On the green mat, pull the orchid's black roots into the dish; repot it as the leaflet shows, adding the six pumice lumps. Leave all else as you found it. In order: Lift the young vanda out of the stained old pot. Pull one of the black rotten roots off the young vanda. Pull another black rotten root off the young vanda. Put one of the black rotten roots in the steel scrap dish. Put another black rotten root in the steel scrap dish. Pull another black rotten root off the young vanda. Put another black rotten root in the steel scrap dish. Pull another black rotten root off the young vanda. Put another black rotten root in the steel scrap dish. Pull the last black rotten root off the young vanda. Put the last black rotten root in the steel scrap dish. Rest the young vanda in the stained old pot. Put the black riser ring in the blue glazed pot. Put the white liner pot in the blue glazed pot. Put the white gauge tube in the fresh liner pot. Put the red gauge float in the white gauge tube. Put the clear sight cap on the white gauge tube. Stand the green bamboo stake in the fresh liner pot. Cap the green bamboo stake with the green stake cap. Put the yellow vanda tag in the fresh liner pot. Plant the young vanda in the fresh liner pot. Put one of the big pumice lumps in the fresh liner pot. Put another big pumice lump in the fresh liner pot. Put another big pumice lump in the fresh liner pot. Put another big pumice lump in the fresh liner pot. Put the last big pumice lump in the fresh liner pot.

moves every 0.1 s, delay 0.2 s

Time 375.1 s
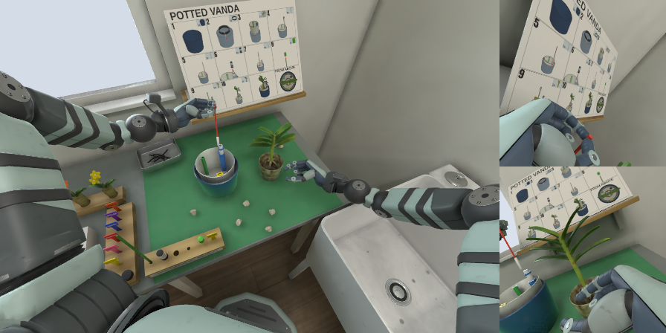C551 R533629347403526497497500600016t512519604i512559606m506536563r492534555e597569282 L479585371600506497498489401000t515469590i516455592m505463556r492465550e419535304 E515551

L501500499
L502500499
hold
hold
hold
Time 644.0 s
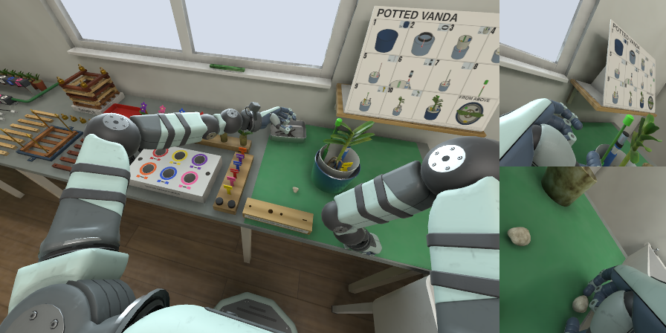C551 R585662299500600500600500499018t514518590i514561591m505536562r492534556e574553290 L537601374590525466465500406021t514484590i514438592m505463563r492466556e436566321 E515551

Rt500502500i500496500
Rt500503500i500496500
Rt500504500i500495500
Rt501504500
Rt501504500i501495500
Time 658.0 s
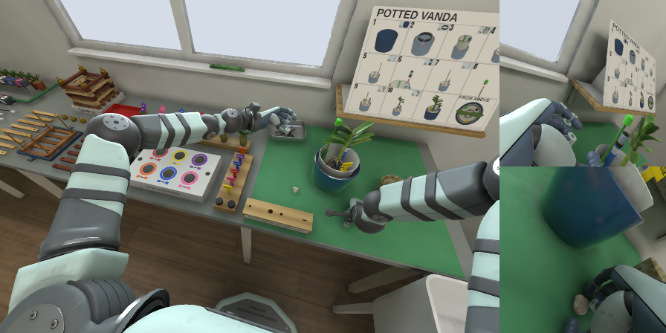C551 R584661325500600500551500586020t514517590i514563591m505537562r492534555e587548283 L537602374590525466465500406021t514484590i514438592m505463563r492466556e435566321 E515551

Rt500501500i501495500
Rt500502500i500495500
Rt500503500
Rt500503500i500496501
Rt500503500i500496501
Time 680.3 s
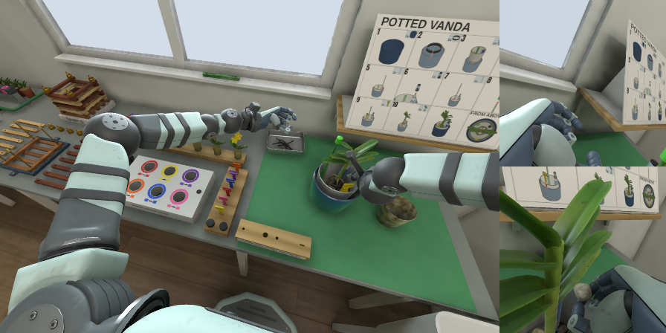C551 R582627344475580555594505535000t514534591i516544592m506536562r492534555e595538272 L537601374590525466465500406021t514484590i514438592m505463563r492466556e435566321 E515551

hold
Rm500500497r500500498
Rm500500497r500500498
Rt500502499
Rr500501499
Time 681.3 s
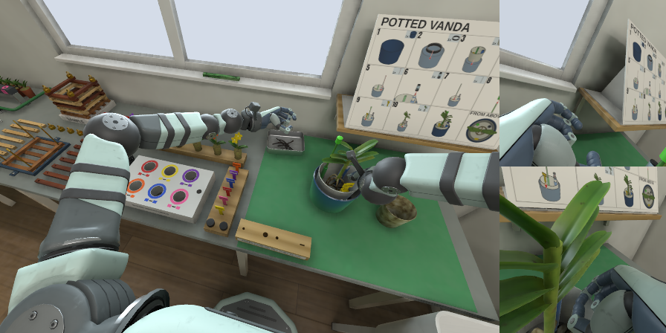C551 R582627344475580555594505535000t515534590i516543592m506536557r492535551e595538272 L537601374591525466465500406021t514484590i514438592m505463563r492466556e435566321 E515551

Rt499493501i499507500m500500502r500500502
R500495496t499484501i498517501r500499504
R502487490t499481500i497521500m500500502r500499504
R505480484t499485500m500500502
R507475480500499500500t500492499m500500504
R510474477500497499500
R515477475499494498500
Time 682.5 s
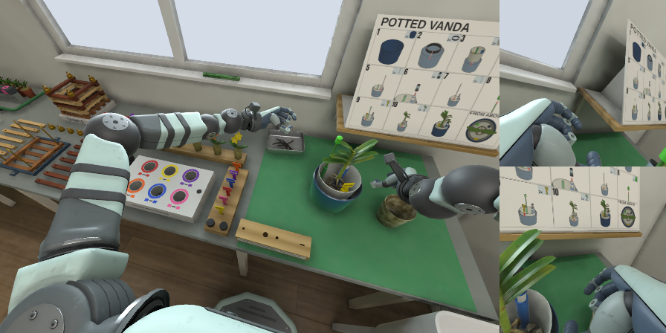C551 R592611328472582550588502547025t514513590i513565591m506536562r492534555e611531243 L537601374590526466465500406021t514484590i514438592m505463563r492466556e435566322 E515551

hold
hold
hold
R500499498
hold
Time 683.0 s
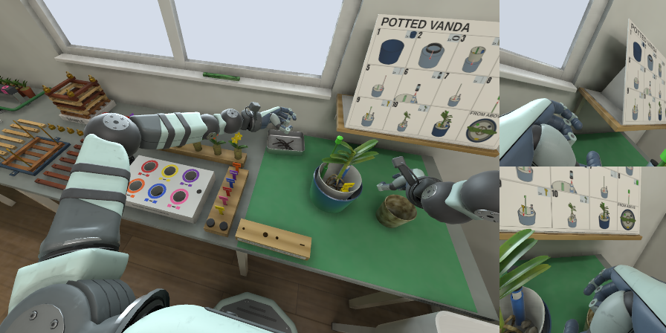C551 R593610327471582549588502548023t514514590i513564591m506536563r492534555e611531242 L537601374590525466465500406021t514484590i514438592m505463563r492466556e436566321 E515551

hold
hold
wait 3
R499499499500499500500
hold
hold
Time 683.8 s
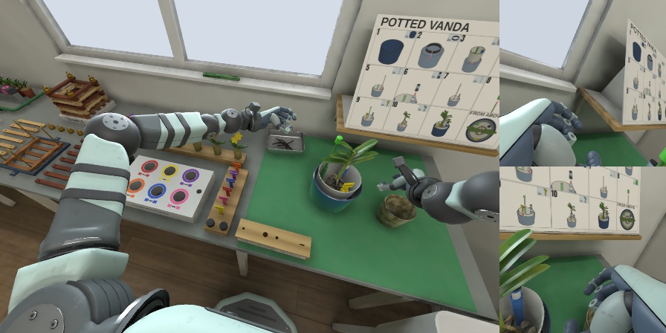C551 R593610327471582549588502548023t514514590i513564591m506536563r492534555e611531242 L537601374590525466465500406021t514484590i514438592m505463563r492466556e435566322 E515551

hold
hold
hold
hold
hold
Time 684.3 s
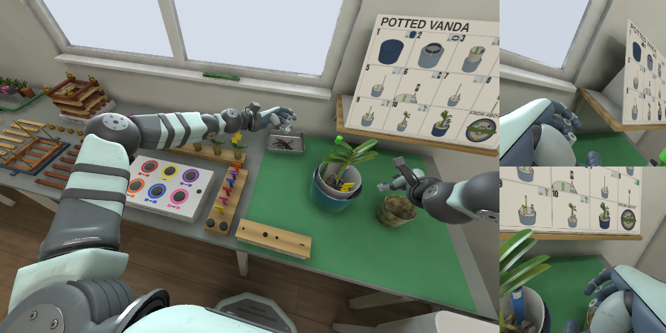C551 R593610327471582549587502548023t514514590i513564591m506536563r492534555e611531242 L537601374590525466465500406021t514484590i514438592m505463563r492466556e435566322 E515551

done
